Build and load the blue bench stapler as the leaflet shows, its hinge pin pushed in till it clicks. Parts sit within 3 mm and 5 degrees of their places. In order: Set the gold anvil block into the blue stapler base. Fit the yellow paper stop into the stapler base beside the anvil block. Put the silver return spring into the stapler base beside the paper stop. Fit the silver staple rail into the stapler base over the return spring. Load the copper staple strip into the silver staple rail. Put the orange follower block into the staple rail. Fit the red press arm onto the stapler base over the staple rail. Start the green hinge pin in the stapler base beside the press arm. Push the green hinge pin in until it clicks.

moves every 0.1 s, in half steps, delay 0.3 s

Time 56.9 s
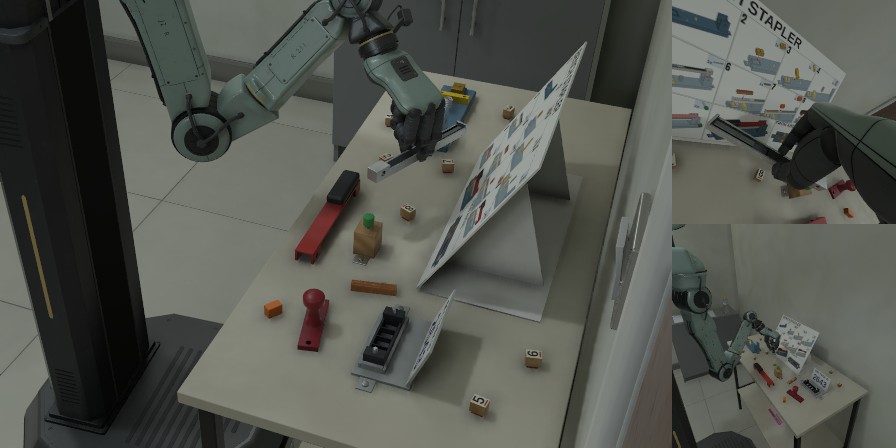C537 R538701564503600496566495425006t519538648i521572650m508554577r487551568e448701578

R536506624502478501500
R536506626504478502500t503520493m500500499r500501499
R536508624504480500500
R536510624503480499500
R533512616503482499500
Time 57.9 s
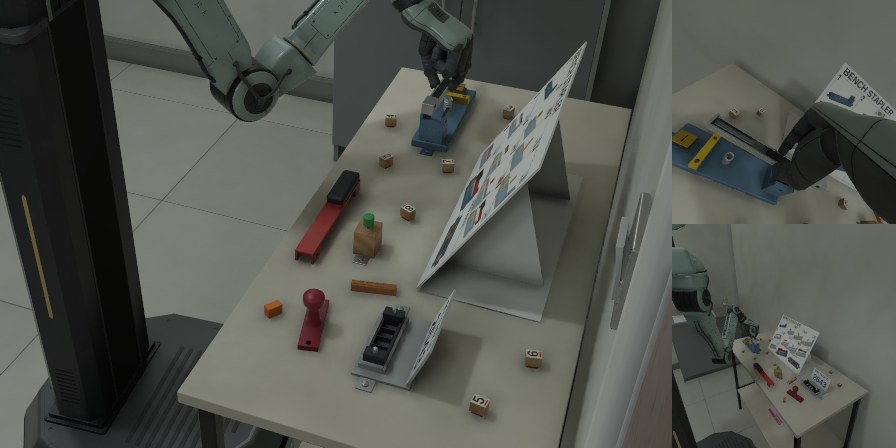C537 R557706630503600497589496455006t519538648i521572650m508554576r487552567e465694600

R500530500
R500514500
R500506500
hold
hold
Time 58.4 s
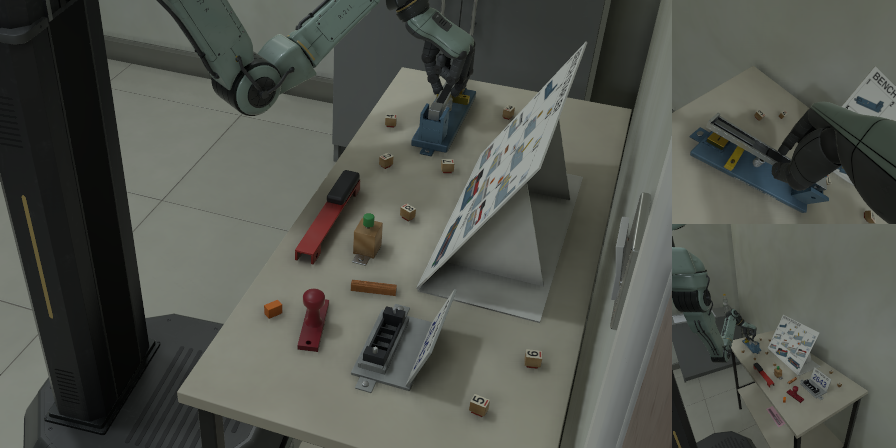C537 R560715639503600498592496460006t519538648i521572650m508554576r487552567e465693602

hold
hold
R498500499498500499500
R497502497
R498504495499502497500
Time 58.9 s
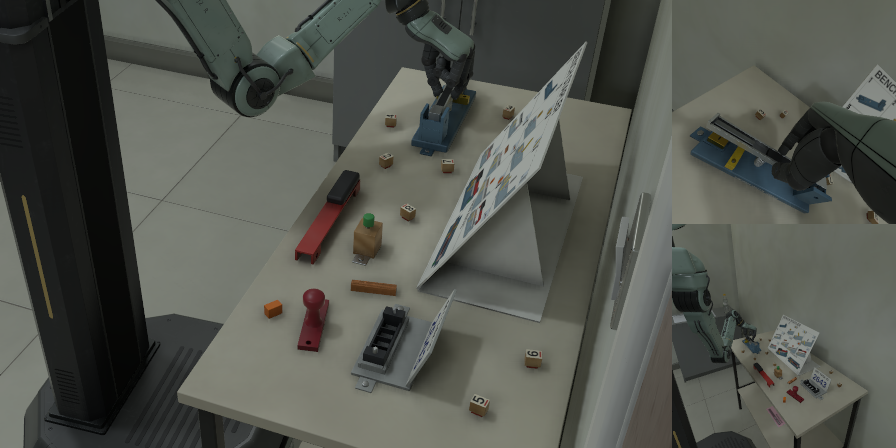C537 R560716639504600498592496460006t519538648i521572650m508554576r487552567e464693601

R498504495497502497500
R497502497
hold
R500502500
R500504500
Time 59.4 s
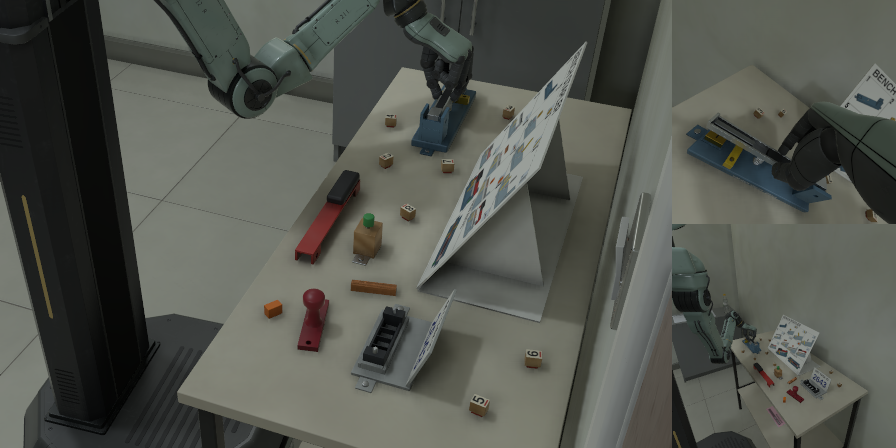C537 R559717638505600497591494459006t519538648i521572650m508554576r487552567e463694601

R501502498
R501500498
R500500500
R497500501
hold
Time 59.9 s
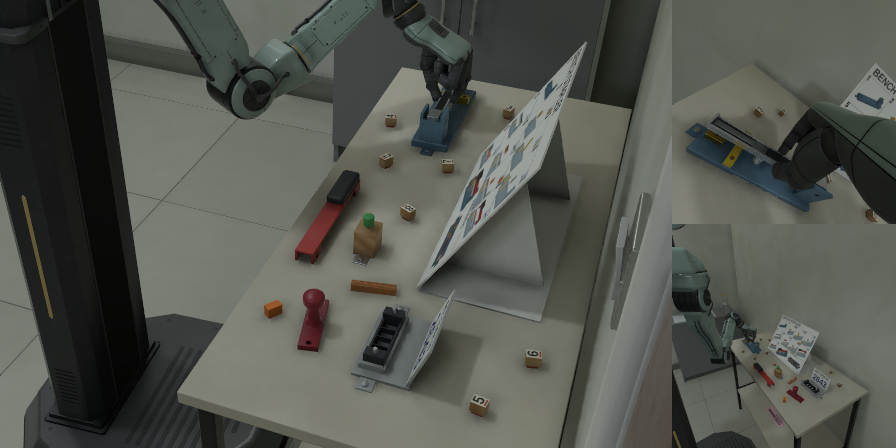C537 R559718638505600496591494459006t519538648i521572650m508554576r487552567e463694600

R499500497
hold
R501502498
hold
hold
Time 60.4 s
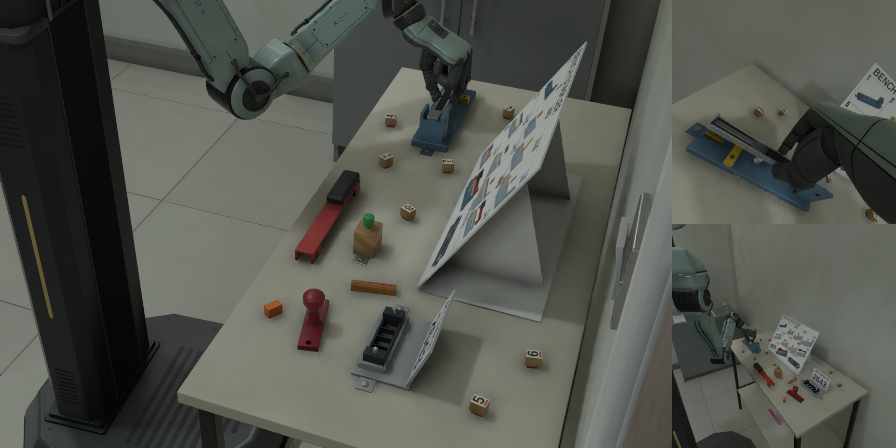C537 R559718638505600496591493459006t519538648i521572650m508554576r487552567e463694600

hold
R498500499t502510497i502490497
Rt500499500i500499500
Ri500501500
hold
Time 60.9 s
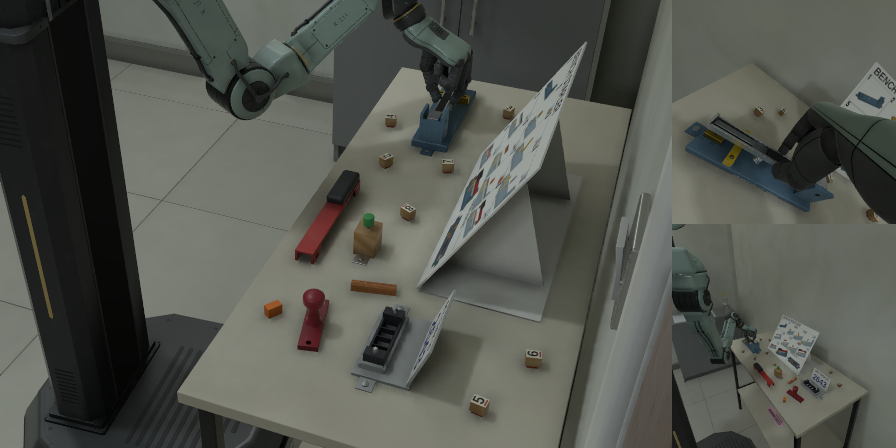C537 R559719638505600496591494459006t519538648i521572650m508554576r487552567e463694600

Rt500500499i500501500
Rt500499500
R501500498t500496500i499504499
hold
Ri499504500m500500502r500499502
Rt500500501r500498506
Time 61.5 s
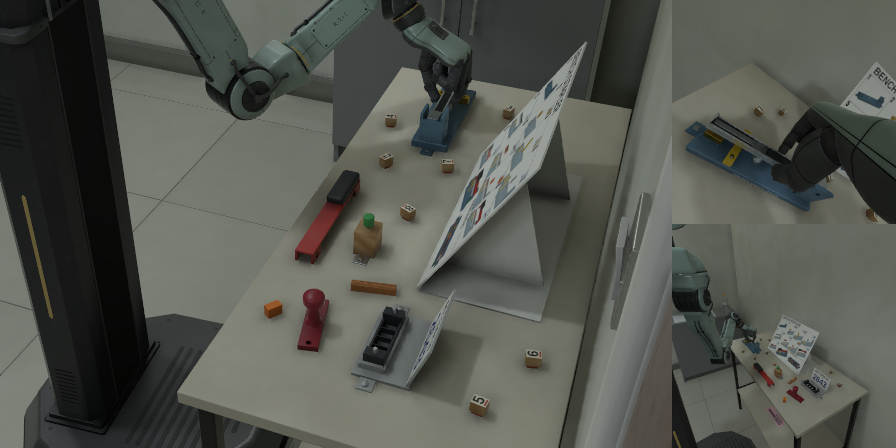C537 R559719638505600496591494459010t519535648i521574650m508554576r487552567e462694600

Ri500502500m500499508r500499506
Ri500501500m500499505r500499507
Rm500499508r500499506
Rm500500506r500498505
Rm499500506r500499503
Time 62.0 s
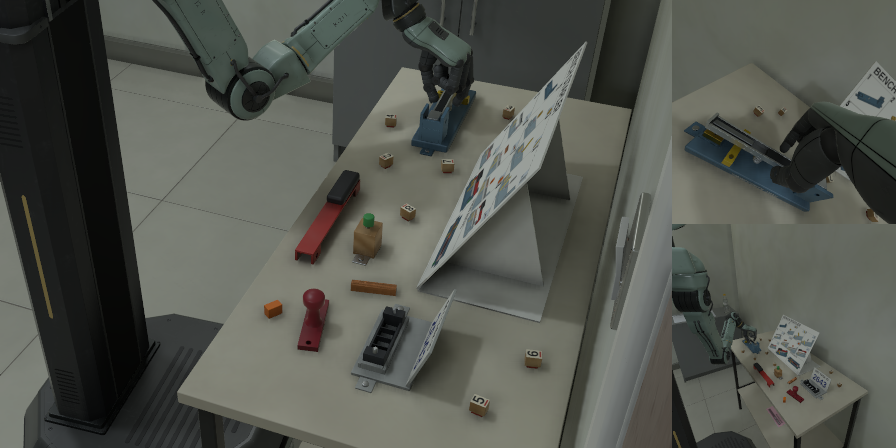C537 R559719638505600496591494459015t519532649i520579650m508553579r487550572e462694600

R500494500t501499500i500501500
R500480500
R498466490500504500500t500499500
R495456472500508500500
R491456444501514498500
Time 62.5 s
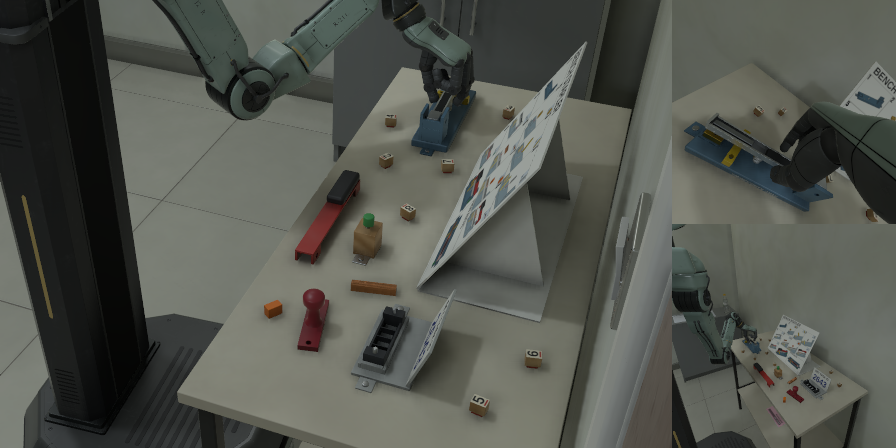C537 R559718638505600496591494459015t519532649i520580650m508552589r487548579e463694600

R485468418501520498500
R480484403500524500500
R482494399500528500500
R484506400497532501500
R485522402496532500500
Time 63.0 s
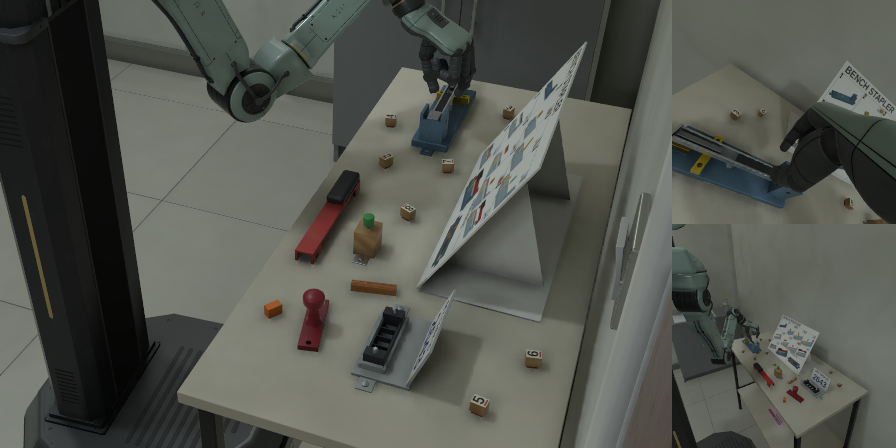C537 R557708626506600496586493450016t519532649i521581650m508552589r487548579e463695598

R486530409497530501500
R489528417499526502500
R493522430501522503500
R493514445500516500500
R493506465500510500500
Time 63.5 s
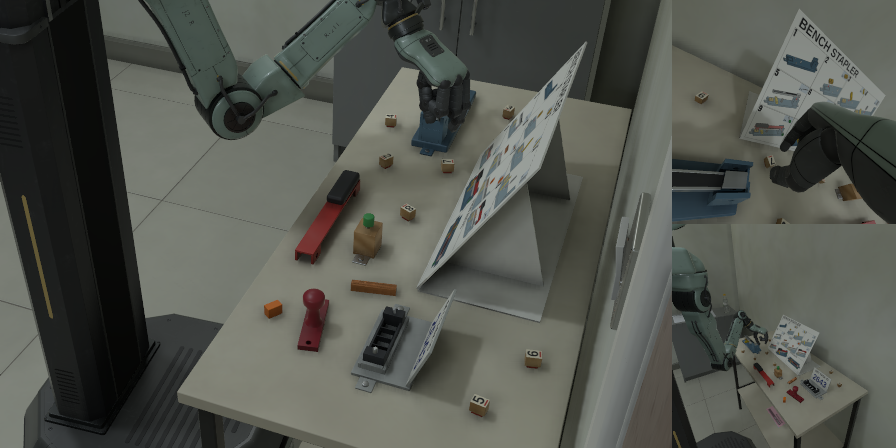C537 R552711599505600495569493428016t519532649i521581650m508552589r487548579e458698589

R497502486
hold
R502500501497500501500
R500500500
hold
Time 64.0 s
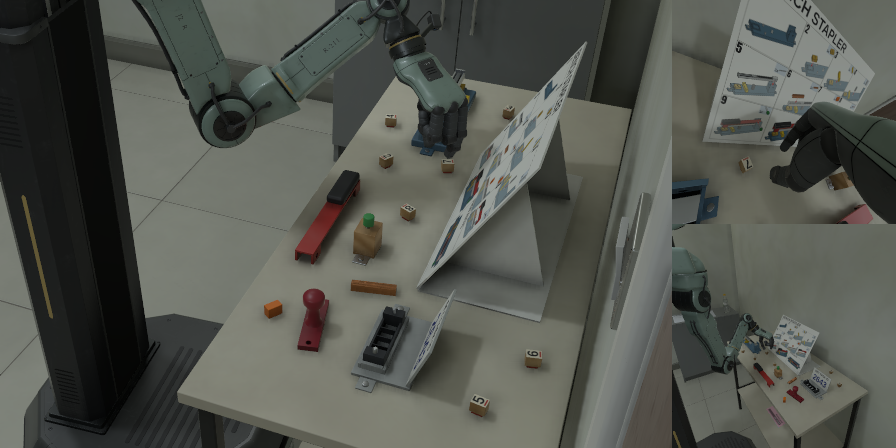C537 R550714586503600495559494419016t519532649i521581650m508552589r487548579e456699585

B497500500
B489500500
B477500500
B465500500
B456500501
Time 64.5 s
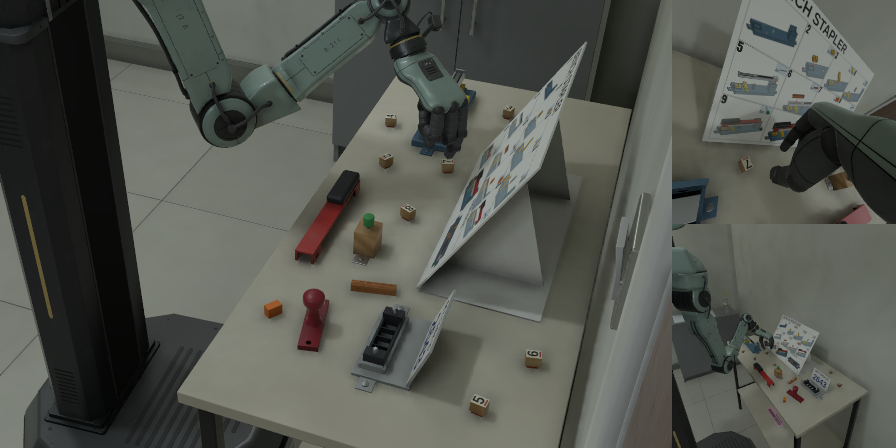C537 R550715586503600494559494419016t519532649i521581650m508552589r487548579e456699585

B450500501
B447500501
B447500501
B449500500
B455500500
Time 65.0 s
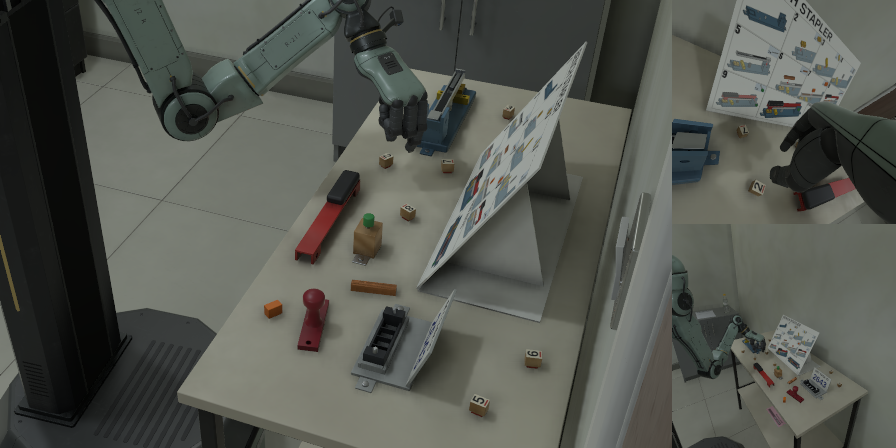C537 R531714592503600494559494420016t519532649i521581650m508552589r487548579e436699591

B463500500
B473500501
B485500500
hold
hold
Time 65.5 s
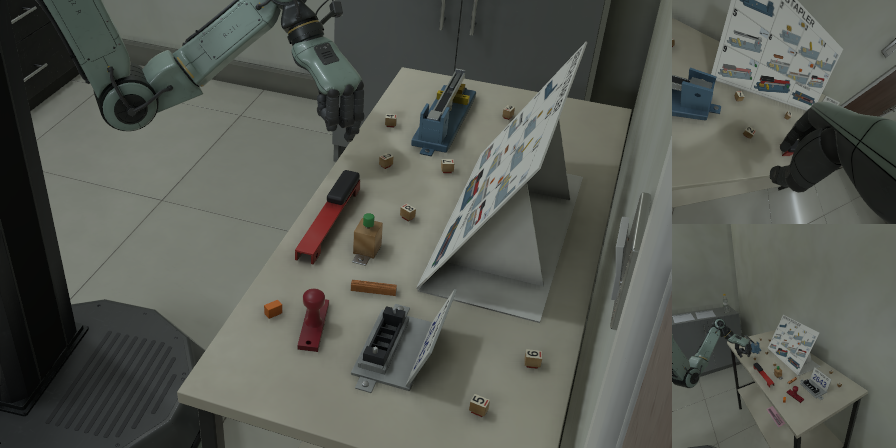C537 R505714599503600494559493420016t519532649i521581650m508552589r487548579e411699598

hold
hold
hold
hold
hold
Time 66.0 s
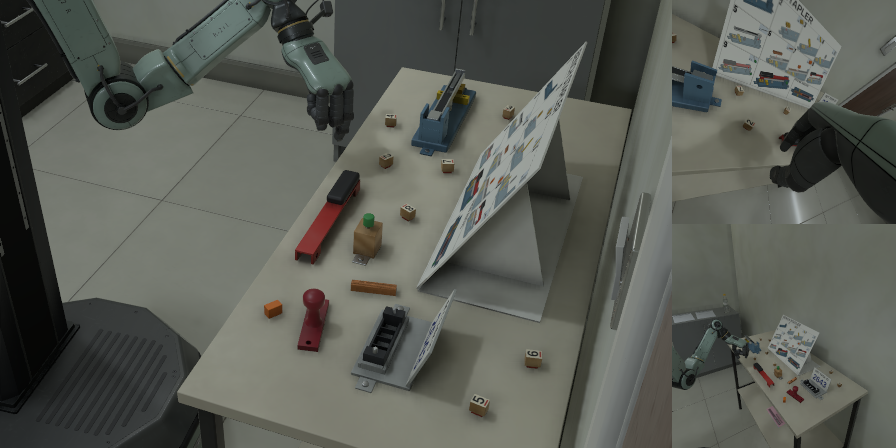C537 R502715600503600494559494420016t519532649i521581650m508552589r487548579e407699599

R504500480500506500500
R506498459500510500500
R512496436500516500500
R515494417498522499500
R518490407499524497500
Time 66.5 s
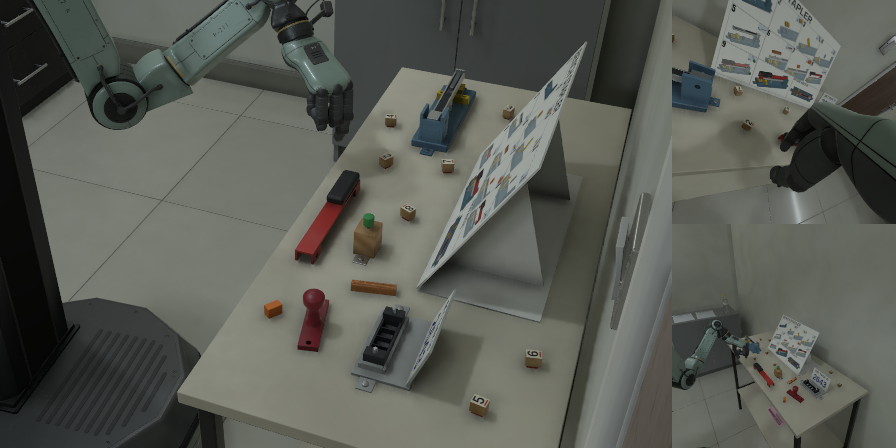C537 R502714598503600494558494419016t519531649i521581650m508552589r487548579e408699598

R516486405499524497500
R515482404498524499500
R514480406498524499500
R516482405498524499500
R516482405498524499500
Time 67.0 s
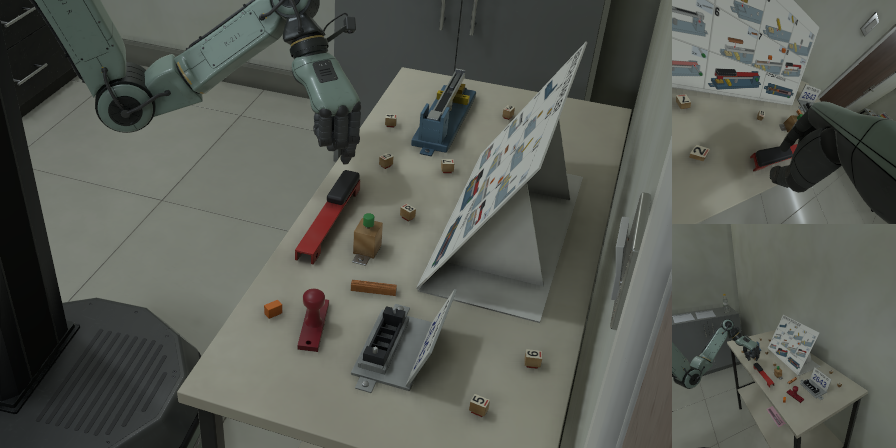C537 R506712576503600494541493409016t519531649i521581650m508552589r487548579e413698594

R516486405500526500500
R519492404500526500500
R521500405498526499500
R523508405498528499500
R524516408500530500500
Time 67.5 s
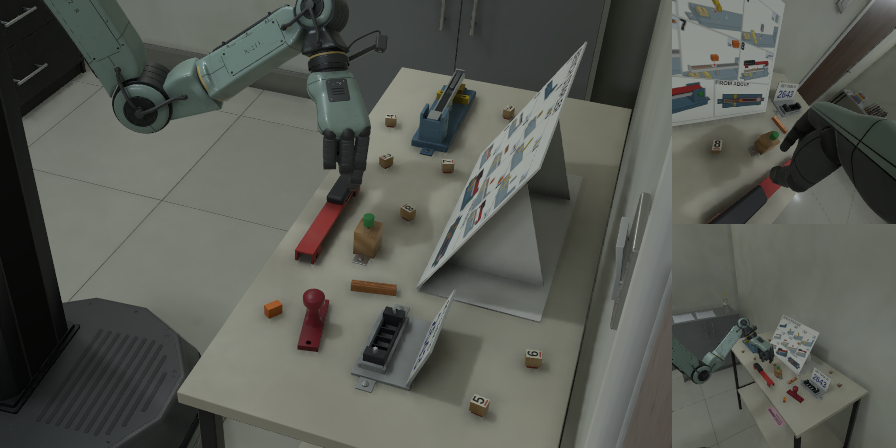C537 R510708549501600494518494402016t519531649i521581650m508552589r487548579e425693586

R525524411501528498500
R522528422501524498500
R518530436500520500500
R514530456498516499500
R508528475498510499500
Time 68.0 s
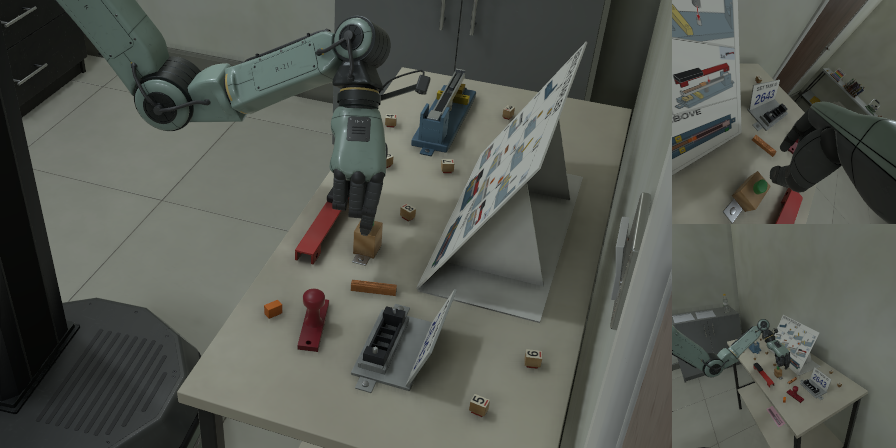C537 R516711523499600495491495401016t519531649i521581650m508552589r487548579e437685576

R505520489
R501512498
hold
hold
R502500501
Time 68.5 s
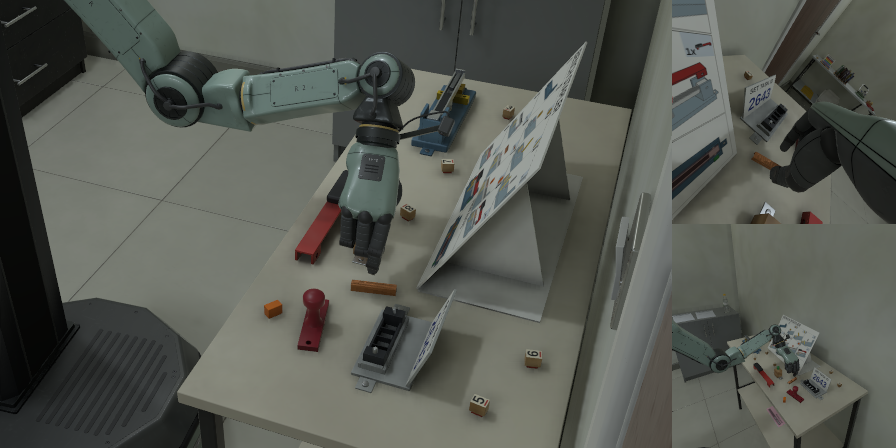C537 R520718512498600495478495402016t519531649i521581650m508552589r487548579e442680570

hold
hold
hold
R497510497t500502500
R497522492t500507498i500495499m500500499
R498532490501502498500t500502500i500499500m500500501
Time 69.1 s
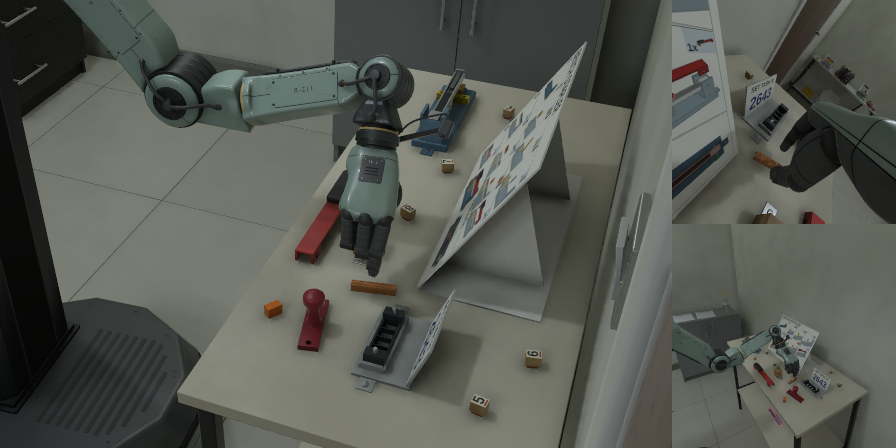C537 R520719512499600495479495402016t519531649i521581650m508552589r487548579e442681570

R499534493t500503500i500498500m500500501
R498532495t501507498i501493498m500500498r500500498
R499524497t500498500i500499500m500501500r500500501
R500516500m500500501r500500501
R500510500
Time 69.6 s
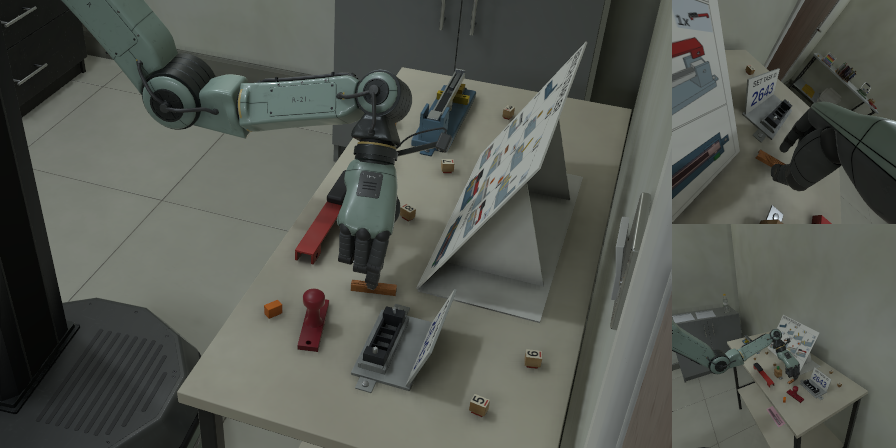C537 R519725510499600495478495403011t519535649i521579650m508552590r487548579e441681570

hold
hold
Rt500502500
R499502502t500505500i500496500
hold
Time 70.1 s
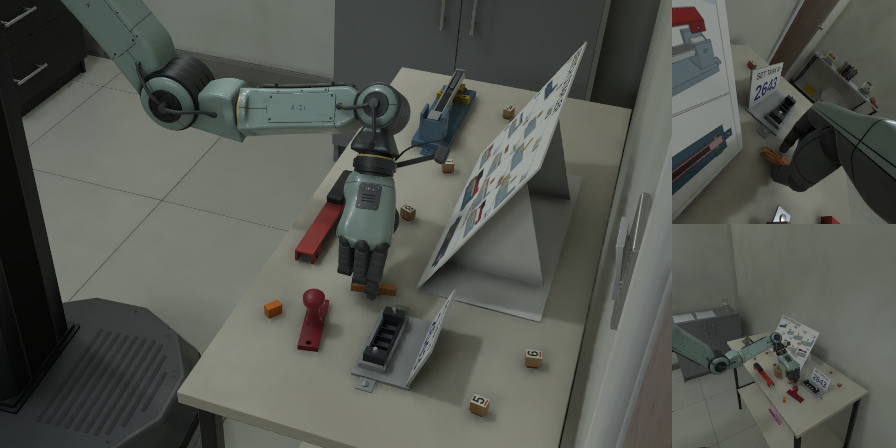C537 R519729510499600495478495403012t519534648i521578650m508552590r487548580e441682570

Rt500505500i500496500
Rt500504500i500496500
Rt500504500i500496500
Rt500505500i501496500
Rt500505500i501496500
Rt500501500i500499500
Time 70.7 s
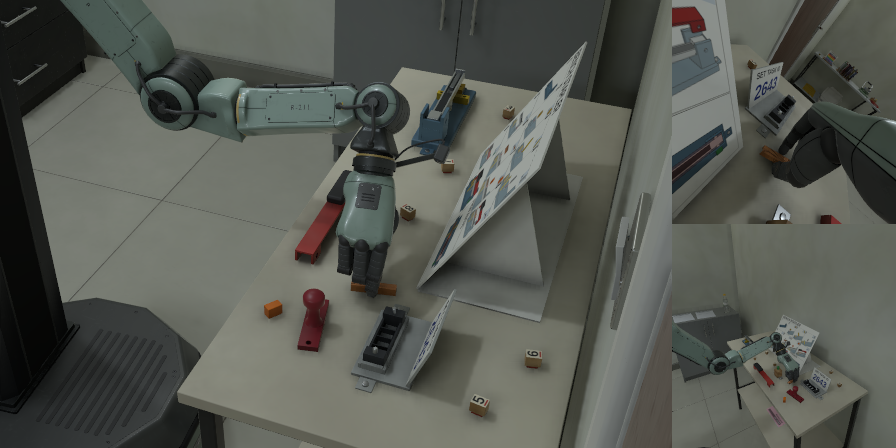C537 R519729510500600495478495403004t520539649i521573650m508552590r487548580e440682570

Rt500504498i500496498m500500499r500500499
Rt501508497i501493497m500500496r500500497
Rt501511496i501491497r500500496
R501500498m500500496r500500496
R501492498m500500496r500500497
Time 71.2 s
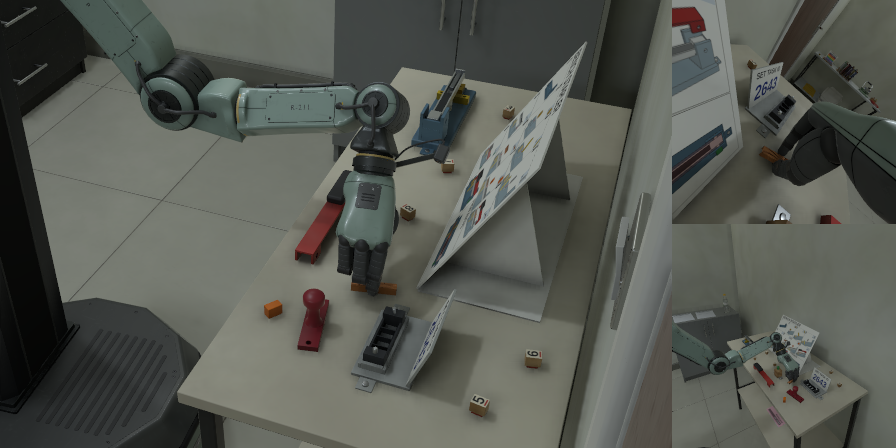C537 R519729510500600495478495403001t520541649i522570650m508552589r487548579e440682570

R501478503t501509498m500500496r500500497
R507460518498492499500m500500496r500500497
R515444537499482502500m500500496r500501497
R526434566499470502500m500500496r500501497
R536430589500462500500
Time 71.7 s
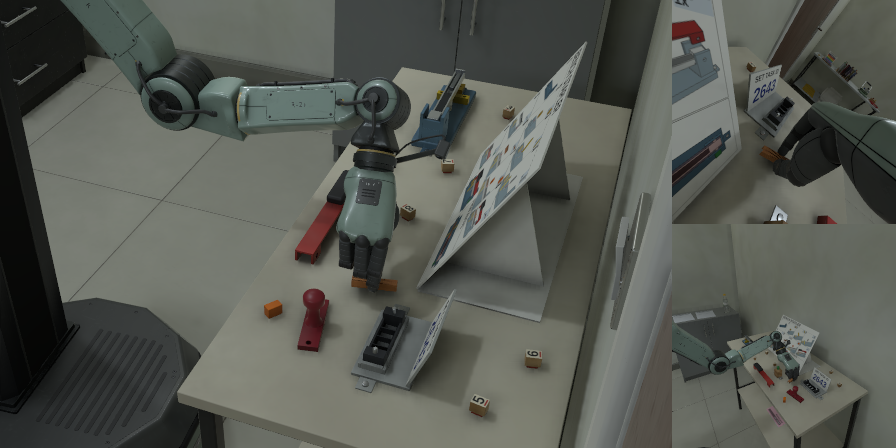C537 R519726511500600495479495402000t520543648i521570650m508553582r487548573e441682570

R539436603500460500500m500501497r500501497
R538444610500462500500
R535458617502464501500
R532468620502466501500r500502499
R530480624502470501500
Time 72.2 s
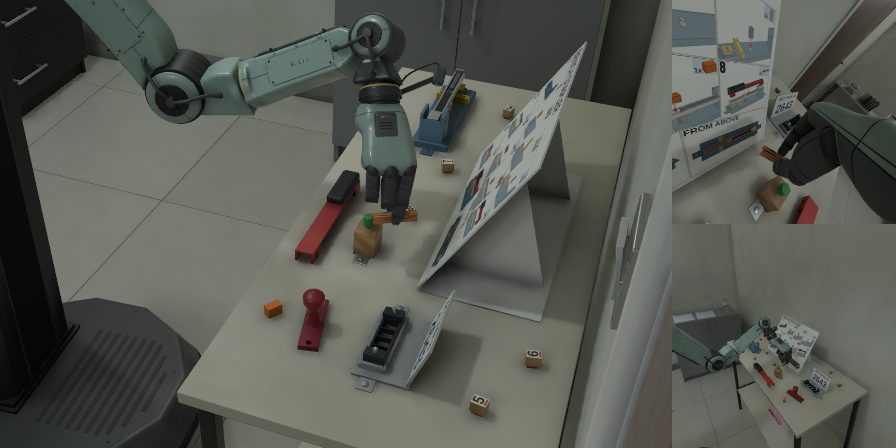C537 R528708533501600494510494401000t520543649i521570650m508553577r487550569e440683578

R532490624502472501500
R532496624500472500500
R534500625501472498500
R535504623503472499500
R535506621503472499500
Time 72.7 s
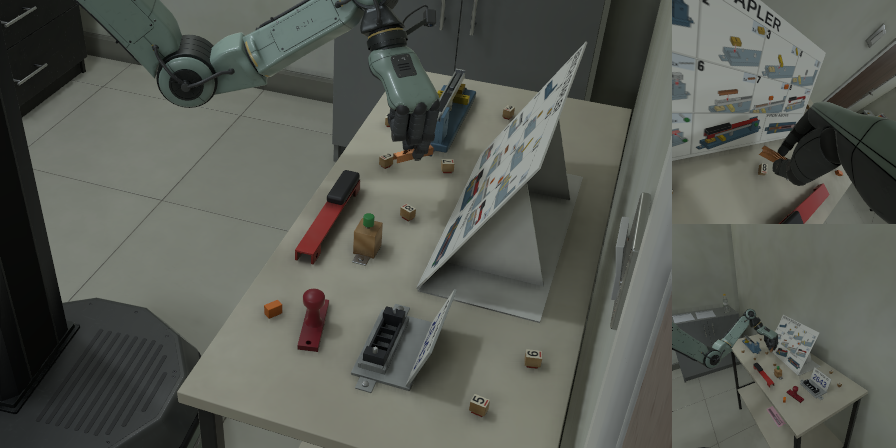C537 R537702567502600495540494408000t520543649i521570650m508554576r487552567e442683591

R537508622502472501500
R539510623500470500500
R539510623501470498500
R537510622503470499500
R538512620503470499500
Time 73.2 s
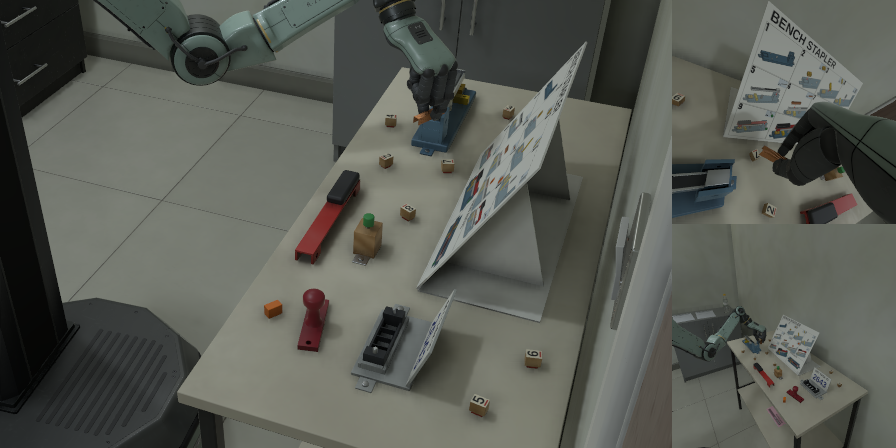C537 R547703602503600495563495422000t520543649i521570650m508554576r487552567e445679604

R541514619503472499500
R538514614503472499500
R535514606503474499500
R530514589503478497500
R525514574502482496500
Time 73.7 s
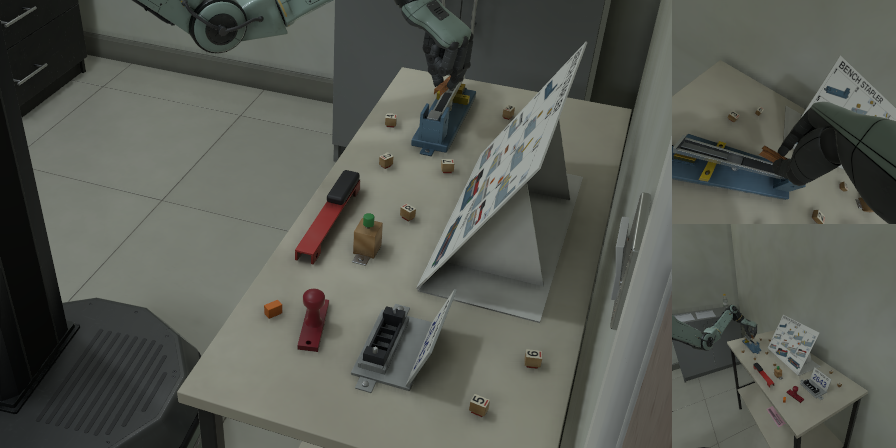C537 R558707636503600496582495443000t520543649i521570650m508554576r487552567e450671617

R519518554501486498500
R514518534503490499500
R509516515
R504512502
R501506498
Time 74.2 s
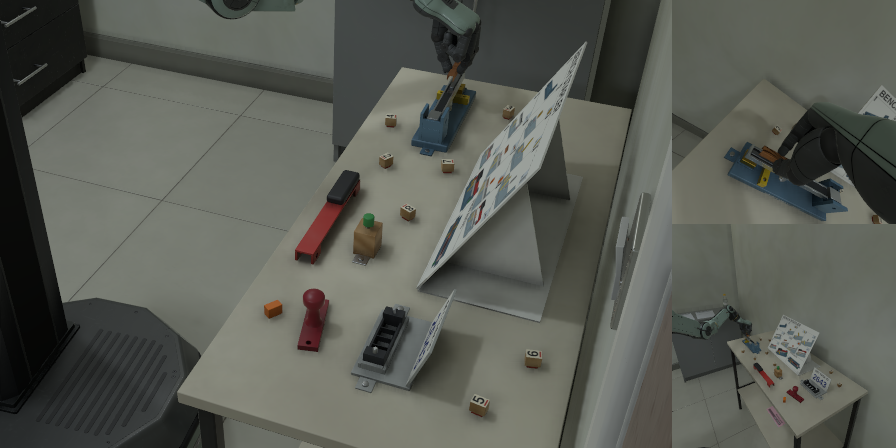C537 R565712657504600497591495459000t520543649i521570650m508554576r487552567e456659627

R499502497
hold
hold
hold
R501502498
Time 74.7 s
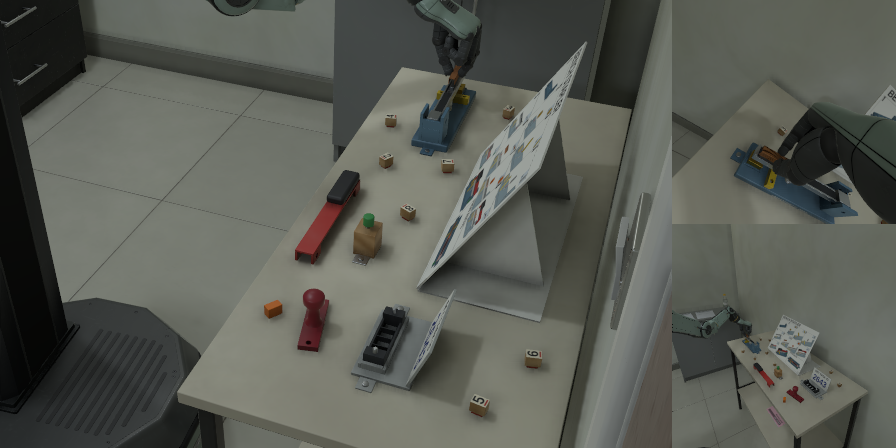C537 R565714658505600498591495460000t520543649i521570650m508554576r487552567e457658628

R501504498503502499500
hold
R500502500
R500502500
R500504500
R500504500
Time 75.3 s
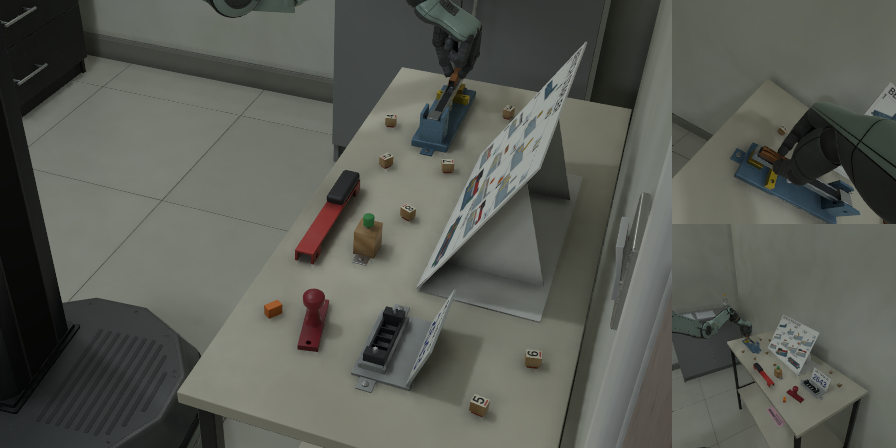C537 R566715658505600500591495459000t520543649i521570650m508554576r487552567e456658627

R502502501
hold
R500500500
R497504501
hold
